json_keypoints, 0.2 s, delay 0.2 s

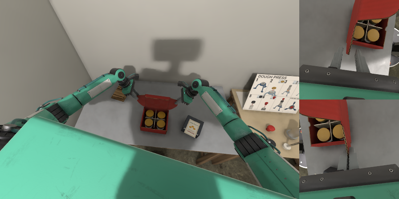R 634 -14 185, -11 46 -88, 98 19 -2, 2. L 592 257 204, 4 -48 -88, -98 -18 5, 29. Base. Camera 125 23 917, 54 16 -83, 29 -96 0
{"right": {"points": [647.3, -70.0, 290.1, 622.8, -16.4, 184.9, 644.8, -12.1, 184.4]}, "left": {"points": [586.9, 314.2, 309.4, 567.9, 252.3, 205.4, 616.2, 261.1, 203.0]}, "base": [0.0, 0.0, 0.000]}

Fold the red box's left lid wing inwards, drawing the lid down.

{"right": {"points": [647.2, -70.2, 289.8, 621.8, -16.6, 184.9, 645.3, -11.9, 184.2]}, "left": {"points": [587.5, 305.2, 293.6, 570.1, 243.3, 189.6, 615.3, 251.4, 187.5]}}
